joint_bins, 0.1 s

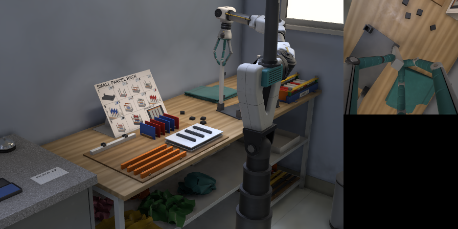R joints 120 60 -114 62 109 -95 7, 591 -589 298, 3 14 -99, 99 -12 1, 11, tips 0 -20 198, 0 7 197, -7 6 196. Torso joints 370. Base. Camera -803 1548 945, 60 -72 -36, -77 -64 0

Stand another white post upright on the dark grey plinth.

127 128 128 128 128 129 128 52 128 128 128 128 128 128 128 128 128 128 128 128 128
